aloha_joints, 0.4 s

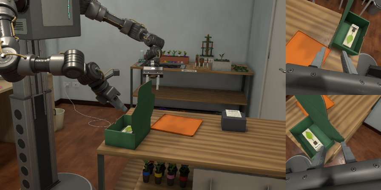R joints 39 31 -40 82 -61 -19 38, 601 -170 978, 33 56 -76, 90 -43 7, 42. L joints 56 41 -73 85 -49 -3 53, 580 191 977, 23 -56 -80, -92 -38 0, 42. Torso joints 928. Base. Camera 1174 -1114 1350, -43 86 -28, 89 45 2
[0.977, 0.712, -1.274, 1.477, -0.856, -0.057, 0.916, 0.39, 0.688, 0.546, -0.699, 1.428, -1.071, -0.335, 0.666, 0.38, 0.928, 0.000, 0.000, 0.000]

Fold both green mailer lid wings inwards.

[0.977, 0.712, -1.274, 1.478, -0.856, -0.056, 0.916, 0.38, 0.961, 0.430, -0.859, 0.924, -1.268, -0.080, 0.331, 0.38, 0.928, 0.000, 0.000, 0.000]
